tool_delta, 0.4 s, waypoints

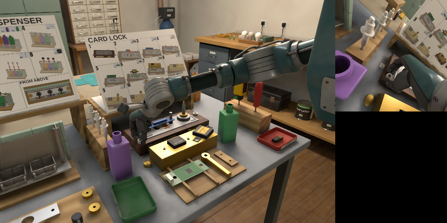R -100 428 673, -1 100 0, -56 0 83, 21, tips 15 29 125, 24 65 125, 6 65 125, -10 40 66, -22 40 59. Camera 1288, -1 44 90, 100 1 0

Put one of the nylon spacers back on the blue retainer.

R500500500500500500479t500508500i500493500m500493500r500500500l500500500
